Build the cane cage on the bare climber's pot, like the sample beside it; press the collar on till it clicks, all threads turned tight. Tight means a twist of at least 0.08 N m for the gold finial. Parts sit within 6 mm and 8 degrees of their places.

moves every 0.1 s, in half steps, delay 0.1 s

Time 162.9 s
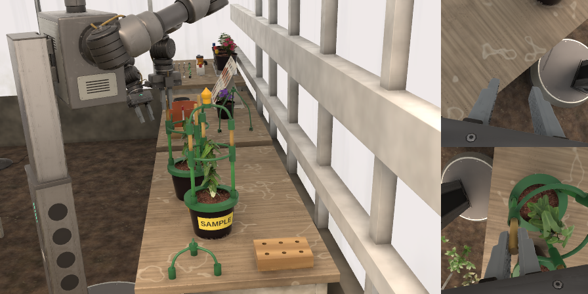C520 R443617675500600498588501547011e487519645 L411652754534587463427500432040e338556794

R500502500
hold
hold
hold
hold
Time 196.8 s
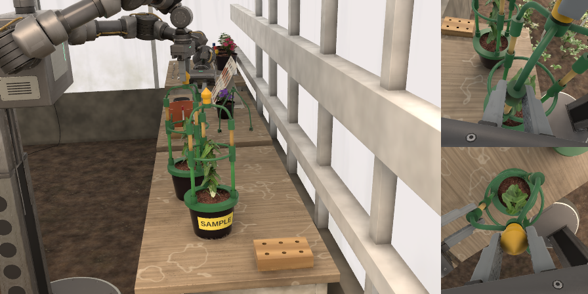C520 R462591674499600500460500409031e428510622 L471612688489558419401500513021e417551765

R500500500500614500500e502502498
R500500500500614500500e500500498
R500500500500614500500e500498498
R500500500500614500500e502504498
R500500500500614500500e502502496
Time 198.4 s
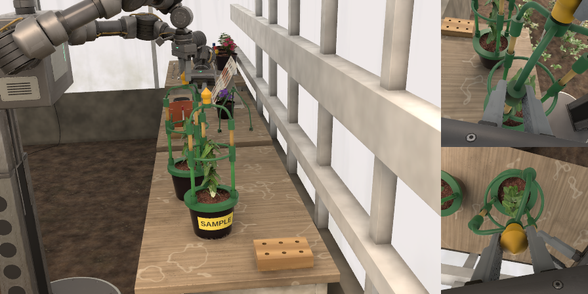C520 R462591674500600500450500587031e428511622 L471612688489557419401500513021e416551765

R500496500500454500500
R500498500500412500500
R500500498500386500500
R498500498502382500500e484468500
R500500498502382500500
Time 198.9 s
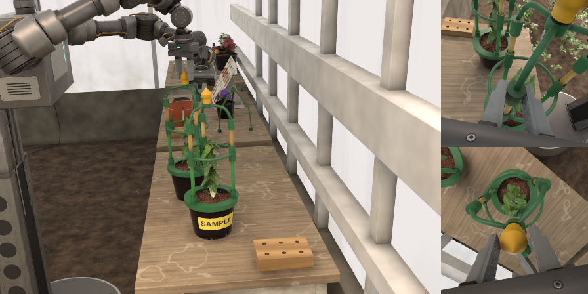C520 R462590674499600500414500551039e427508622 L471612688489557419401500513021e416551765

R500500498500382500500e486480502
R500500500500382498500e494492502
R500500502500380500500e498500500
R500500500502380500500e502500498
R500500500500382500500e500500498
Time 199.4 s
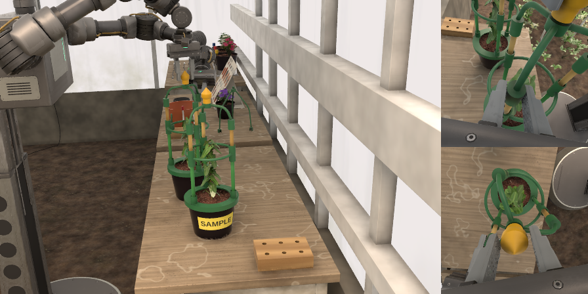C520 R462590674500600500412500452039e424503623 L471612688489557419401500513021e416551765

R500500498500382498500e500500498
R500500500500382500500e500502500
R500500500500382500500e500500500
R500500500500380500500e500498500
R500502500500380500500e500500498
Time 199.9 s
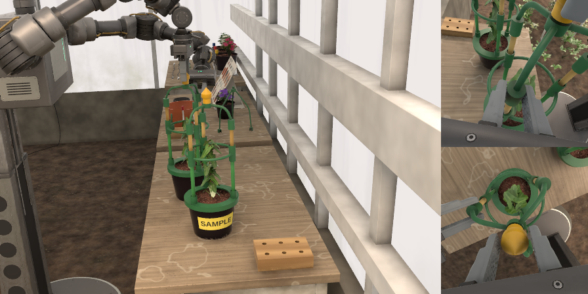C520 R462590674500600500495500400039e424503623 L471612688489558419401500513021e416551765

R498500500502382500500e500498498
R498500500502382500500e500500498
R500500500500382500500e500502498
R500500500500382500500e500500500
R500500500500382500500e500500500
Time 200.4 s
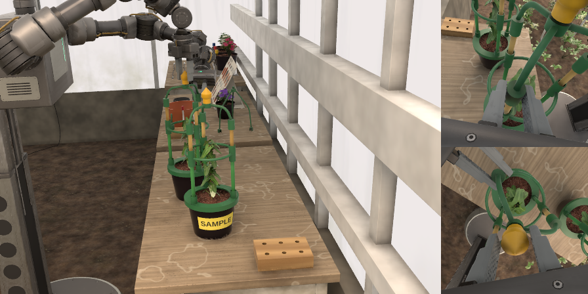C520 R462591674499600500584501446039e424503623 L471612688489557419401500513021e416551765

R500500500500380500500e498498496
R500500500502380500500e500500500
R500500500500382500500e500500498
R500500498500382500496e502502498
R500500500500382500500
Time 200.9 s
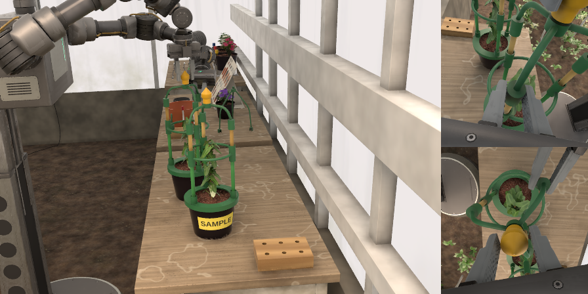C520 R462591674499600500590500544039e424503623 L471612688489557419401500513021e416551765

R500500500500390500500
R498500500500426500496
hold
R500500500502494500496
hold
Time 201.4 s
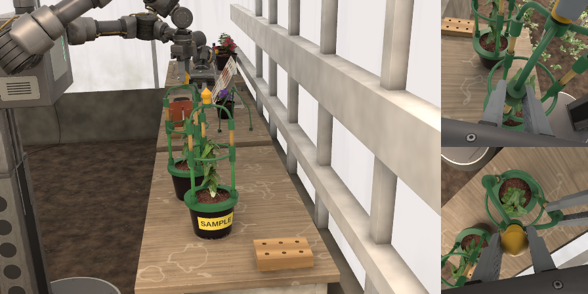C520 R461591674499600500537500593032e422501624 L471612688489557419401500513021e416551765

hold
hold
hold
R500500500500544500500
R500500500500588500500
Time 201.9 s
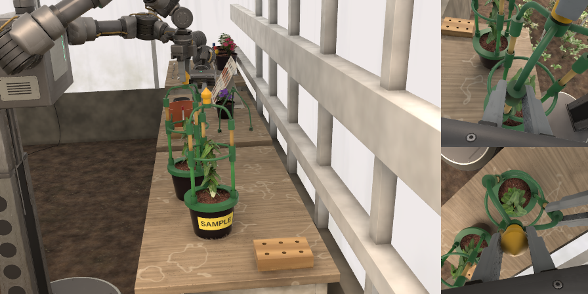C520 R461591674499600500539500592031e422501623 L471612688489557419401500513021e417551765

R502500500500610500500
R502500500500610500500
R500500500500610500500
R500500500500610500500
R500500500500610500500
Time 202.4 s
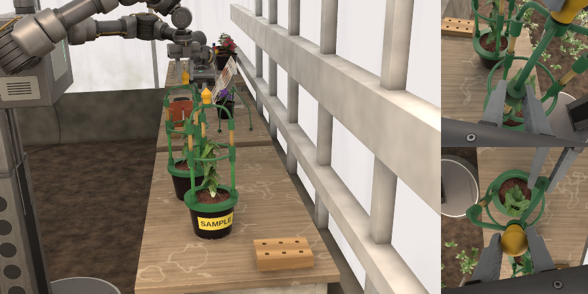C520 R462591674499600500597500523031e426506622 L471612688489557419401500513021e417551765

R500500500500612500500
R500500500500610500500e506512500
R498500500500610500500e502504500
R498500500500610500500e500500500
R498500500500610500500e500500500
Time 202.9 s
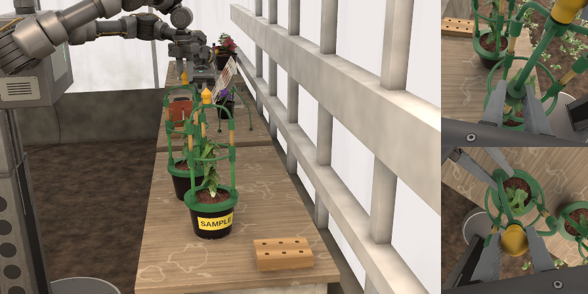C520 R462591674500600500574500433031e428510621 L471612688489557419401500513021e416551765

R500500500500612502500e500500500
R500500500500610502500e500500502
R500500500500612500500e500500500
R498500500500612500500e500500500
R498500500500612500500e500500500
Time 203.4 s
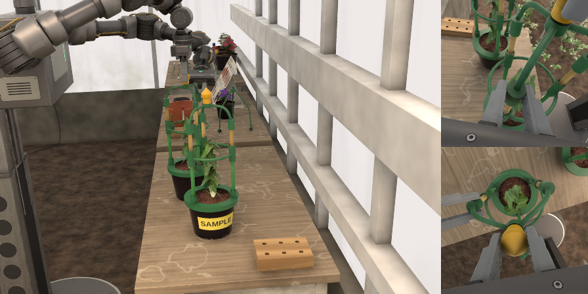C520 R462591674500600500487500401031e428510622 L471612688489557419401500513021e417551765

R500500500500610502500e502504500
R500500500500612500500e500500500
R500500500500612500500e500498498
R498500500500612500500e500500498
R498500500500612500500e502502498
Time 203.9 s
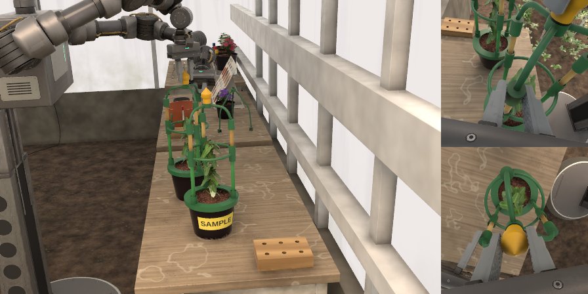C520 R462591674500600500411500455031e428510622 L471612688489557419401500513021e417551765

R500500500500612500500e500500500
R500500500500612500500e500500500
R500500500500610500500e500502500
R500500502500610500500e500502498
R500500502502610500500e500498498
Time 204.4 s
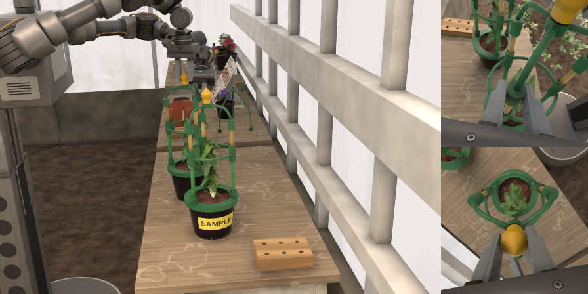C520 R462591674500600500412500548031e428511622 L471612688489557419401500513021e417551765

R500500500500606500500
R500500500500568500500
hold
R500500500502506500500
hold
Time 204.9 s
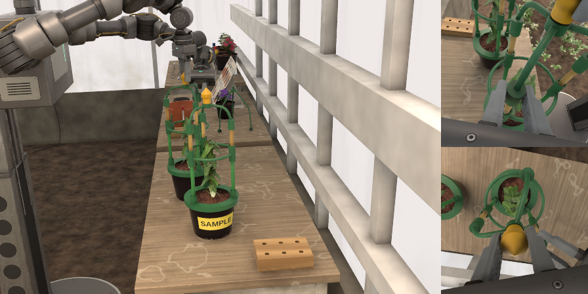C520 R462591674500600500454500589031e429512622 L471612688489557419401500513021e416551765

hold
hold
R500498502500498500510
R500496502500492500508
R500496500500458500500
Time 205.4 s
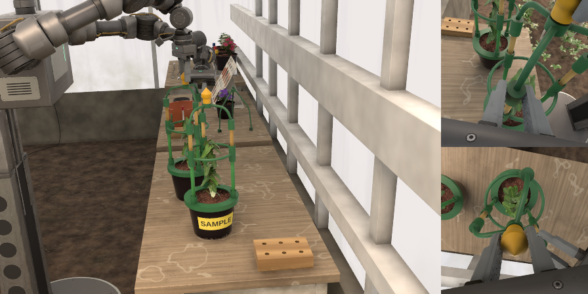C520 R462591674500600500454500589036e429512621 L471612688489557419401500513021e416551765

R500498498502418500500e490474498
R500500498502394500500
R500500498500390500500
R500500500500390500500
R500500500500390500500
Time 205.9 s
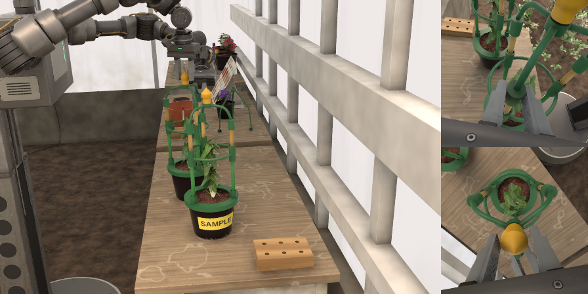C520 R462591674500600500406499533039e426507622 L471612688489558419401500513021e416551765

R500500500500388500500
R498500500500390500500e494492498
R500498500502390500500e500498498
R500500500502390500500e502500496
R502500498500388498500e498496500
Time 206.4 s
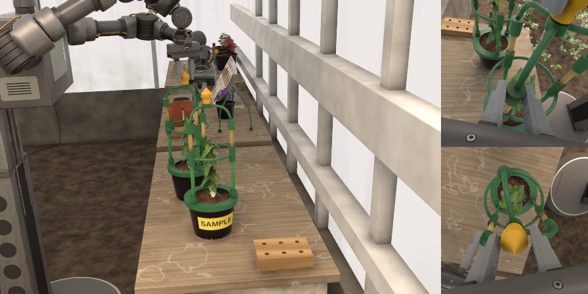C520 R462591674499600500419500441039e424504623 L471612688489558419401500513021e416551765

R500500500500390498500e498498500
R498500500500390500500e500502500
R498500500500390500500e502502500
R500500500500388500500e502502498
R500500500500390500500
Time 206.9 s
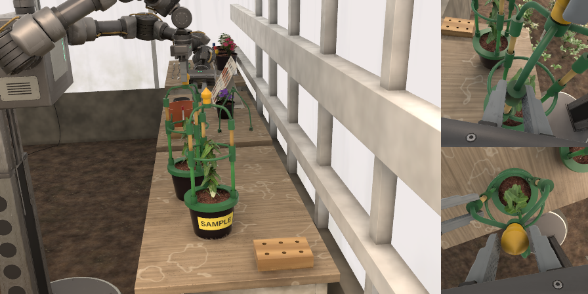C520 R462591674500600500502500400039e424504623 L471612688489558419401500513021e416551765

R500502500500388500500e498498500
R498500500502390500500e502502498
R500500500502388500500e504504496
R500500498500388500500e502502498
R500500498500388500500
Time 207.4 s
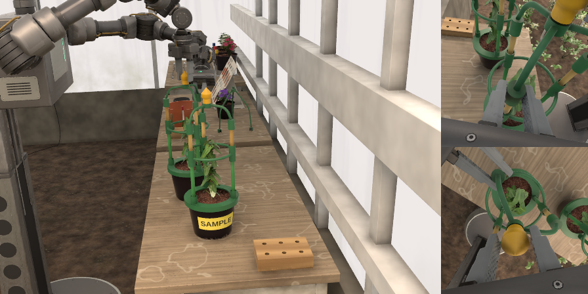C520 R462591674499600500584501445039e424504622 L471612688489557419401500513021e416551765

R500500500500390500500e500500500
R500498500500390500500e500502496
R500500500502390500500e502504498
R500500500500388500500e500502498
R500500500500388500496
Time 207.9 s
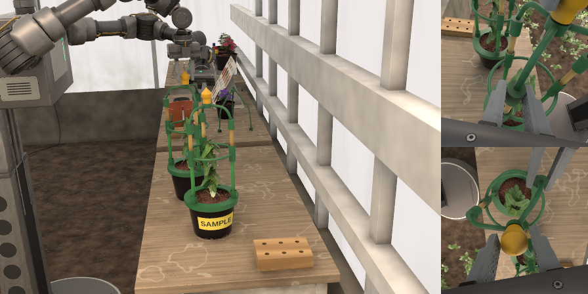C520 R462591674499600500593500537039e424503623 L471612688489557419401500513021e416551765

R500500500500388500500e494492502
R498500500500398500500
R498498500502432500496
hold
R500500498500496500496
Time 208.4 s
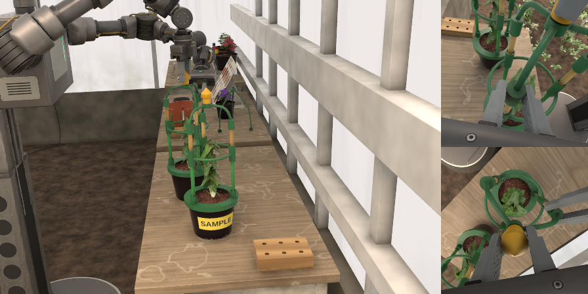C520 R461591674499600500539500592031e422501623 L471612688489557419401500513021e416551765

hold
R500500500
hold
hold
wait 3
R500500500500542500500
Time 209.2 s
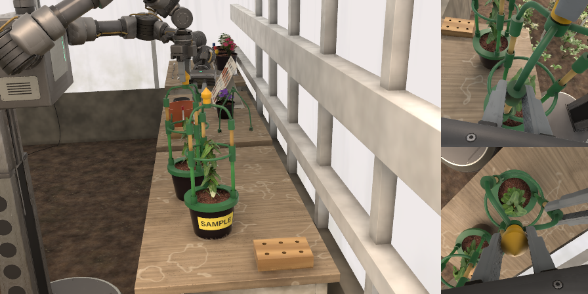C520 R462591674499600500539500592031e422501623 L471612688489557419401500513021e416551765

R500500500500586500500
R500500500500610500500
R502500500500610500500
R500500500500610500500
R500500500500612500500
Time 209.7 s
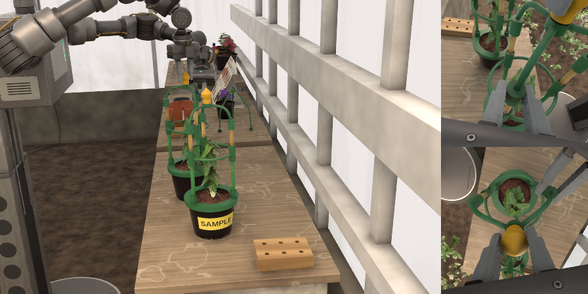C520 R462591674500600500587500549031e425505622 L471612688489557419401500513021e417551765

R500500500500612502500
R500500498500610502500
R498500498500610500500e506510498
R498500500500612500500e500500500
R498500500500610502500e498496502
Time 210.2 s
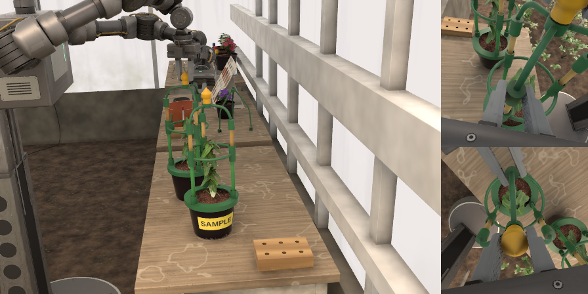C520 R462591674500600500589500455031e429511621 L471612688489558419401500513021e417551765

R498500500500610502500e500500500
R498500500500610502500e500500500
R498500500500612500500e500502500
R500500500500612500500e500500498
R498500500500612502500e500500498
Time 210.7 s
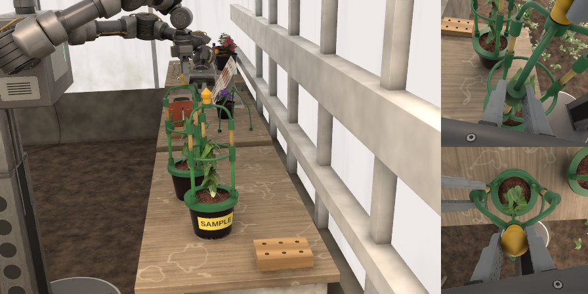C520 R462591674500600500515500401031e428510622 L471612688489558419401500513021e417551765

R500500500500610502500e500500498
R498500500500610500500e502502498
R500500500500610500500e500500498
R500500500500610500500e500500498
R500500500500610500500e500500500
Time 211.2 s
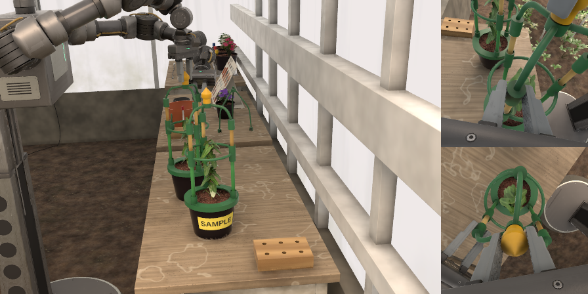C520 R462591674500600500427500432031e428510622 L471612688489557419401500513021e417551765

R498500502500610500500e502502500
R500500502500612500500e500500500
R500500500500612500500e500500500
R500500500500612500500e500500498
R500500500500610500500e500502498
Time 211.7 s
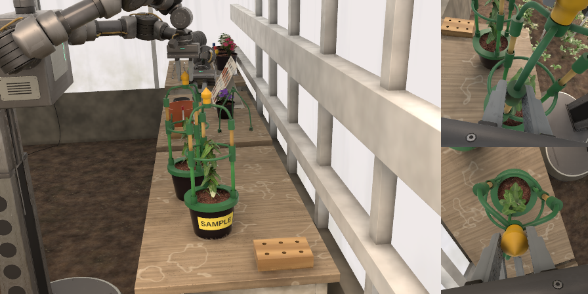C520 R462591674500600500402500522031e428510622 L471612688489557419401500513021e416551765

R500500500500610500500e502504498
R500500500500606500500e504508498
R500500500500570500500
hold
hold
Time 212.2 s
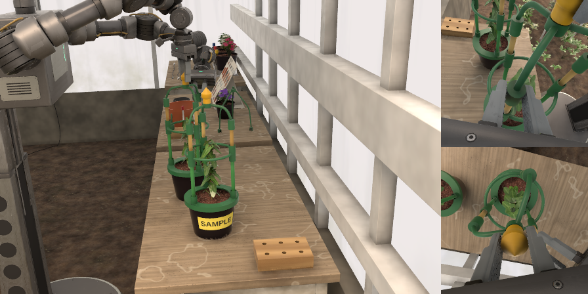C520 R462591674500600500453500588031e429511621 L471612688489557419401500513021e417551765

hold
R500498500500502500510
R500498500500494500508
R500498500502456500500
R500498500502414500500e488474500
R500498500500390500500
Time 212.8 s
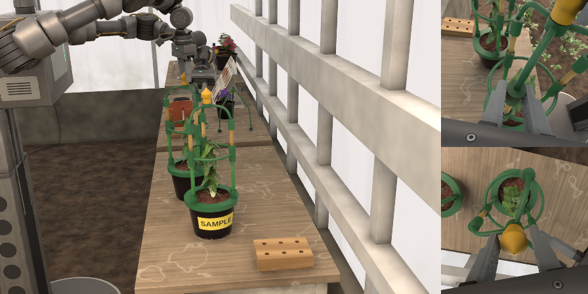C520 R462591674500600500445500584039e429511621 L471612688489557419401500513021e416551765

R498500500500386500500
R498500500500384500500
R502500498500384500500
R500500498500384500500e490486502
R500500500502386500500e498496498
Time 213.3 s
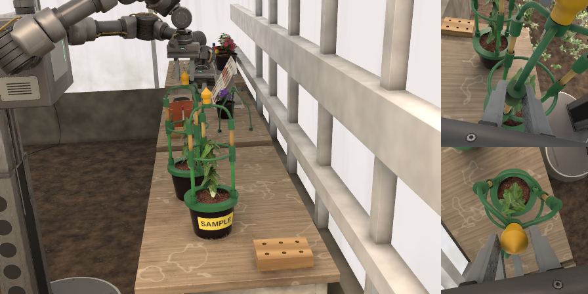C520 R462591674499600500400499500039e425505623 L471612688489558419401500513021e416551765

R500500500502384500500e502500496
R500502500500384498500e502502498
R500502500500384498500
R500502500500386500496e498498500
R500500498500386500500e502502498
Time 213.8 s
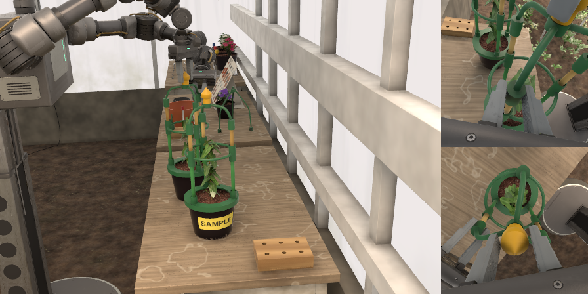C520 R462592674500600500446500416039e424504623 L471612688489558419401500513021e416551765

R498500500500394500500e506508494
R500500500500428500496
hold
R500500500500494500496
hold
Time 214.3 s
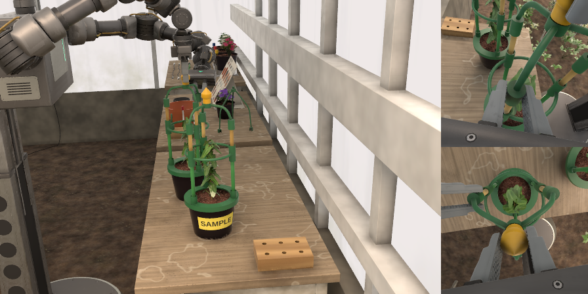C520 R462591674499600500515500401031e425504623 L471612688489558419401500513021e416551765

hold
hold
hold
R500500500500546500500
R500500500500590500500
R502500500500614500500
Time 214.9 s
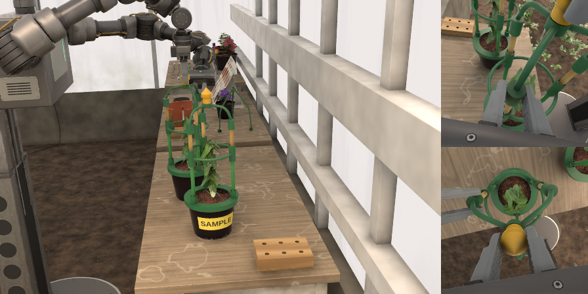C520 R461591674500600500496500400031e425505623 L471612688489558419401500513021e417551765

R502500500500614500500
R500500500500614500500
R498500500500616500500e508512496
R498500500500614500500e500500498
R500500500500614500500e498496500
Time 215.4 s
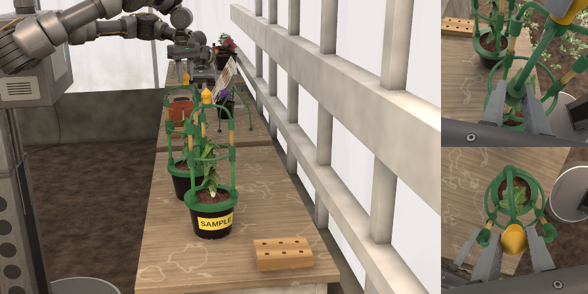C520 R462592674500600500414500449031e429511621 L471612688489558419401500513021e417551765

R500500500500614500500e500500500
R500500500500616500500e502502500
R500500500500616500500e500500500
R500500500500614502500e500502500
R498500500500616502500e502504498
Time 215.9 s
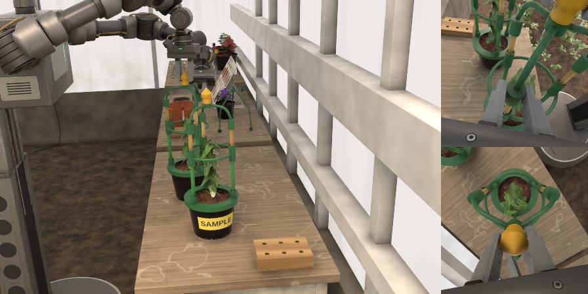C520 R462592674500600500411500545031e428511622 L471612688489558419401500513021e417551765

R498500500500610500500e502502498
R500500500500584500500
R500500500500554500500
R500500498500528500500
R500500498
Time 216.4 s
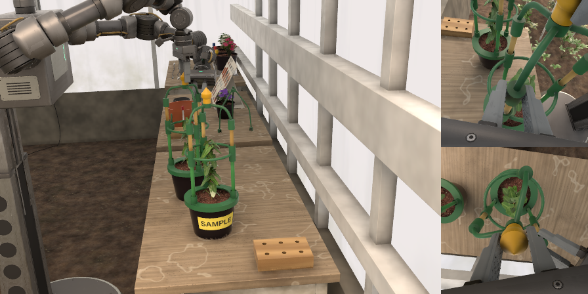C520 R462592674500600500461500592032e429512622 L471612688489557419401500514021e417550764

hold
hold
hold
R500500500500512500500
R500500500500520500500
R500500500500518500500
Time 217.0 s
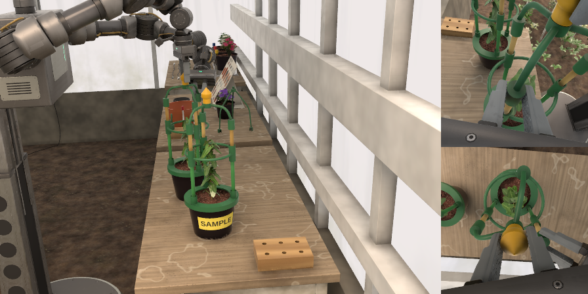C520 R462592674500600500465500594031e429512622 L471612688489558419401500513021e417550765

hold
R500500498
hold
hold
R500500500500502500521 L500498500500498500490
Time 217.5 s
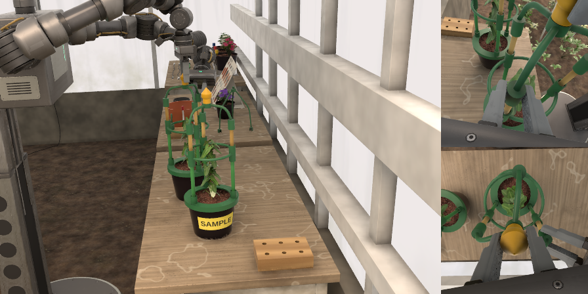C520 R462592674500600500472500596031e430513621 L471612688489558419401500513021e417550765

hold
R500500500
hold
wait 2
R500486500 L500500500500502500525
R500462500e484472504
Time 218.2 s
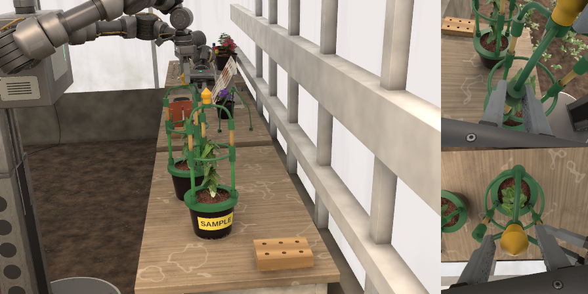C520 R462592674500600500473500596052e430513621 L471612688490558419401500512020e416551765

R490438492e476444490
R472424478e478432468
R450434458e492436436 L498492508
R430462440e504450410 L502480524
R428488438e510468410 L506466544
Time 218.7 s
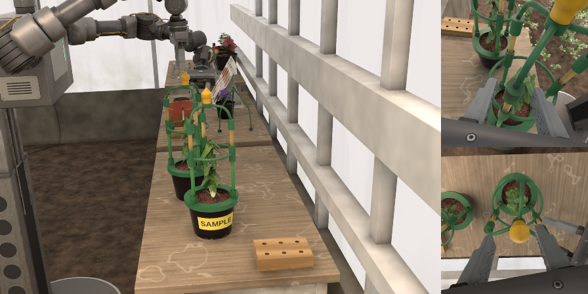C520 R457578670500600500473500596052e426500616 L471612689489558419401500513045e417550765

R440496450e516494428 L510454562
R462498468e520512454 L508452566
R482500488e516516478 L506462558
Re506506496 L504478536
hold
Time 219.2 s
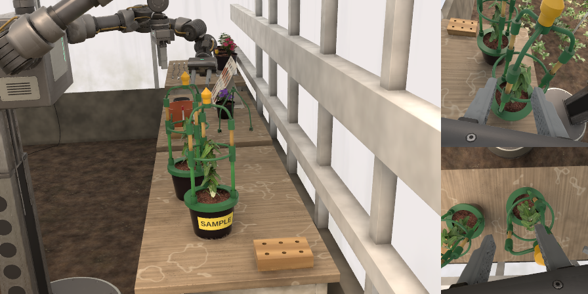C520 R444576660500600500473500596052e429498600 L473602702489558419401500513045e414542769

R500502498 L500498502500500500500
hold
hold
hold
hold
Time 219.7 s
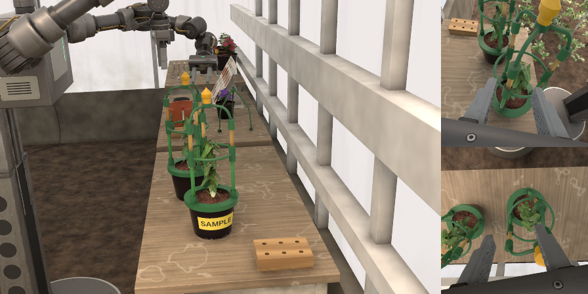C520 R444576660500600500473500596052e429499600 L473600704489558419401500513045e413541769

hold
hold
hold
hold
hold
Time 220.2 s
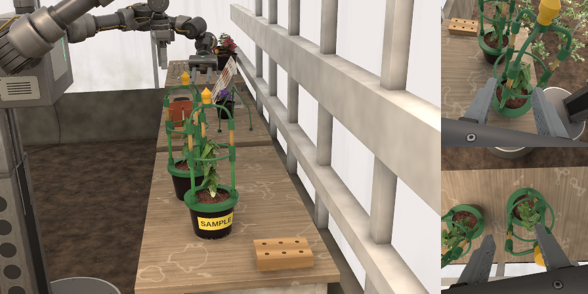C520 R444576660500600500473500596052e429499600 L473600704489558419401500513045e413541769

hold
hold
hold
hold
hold
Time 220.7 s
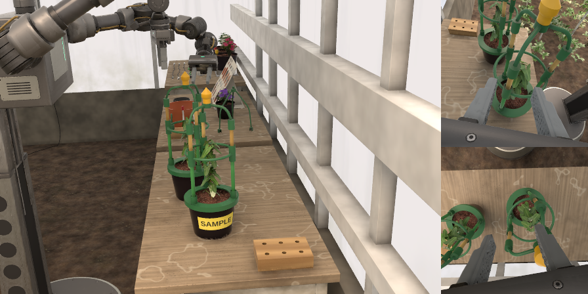C520 R444576660500600500473500596052e429499600 L473600704489558419401500513045e413541769

done
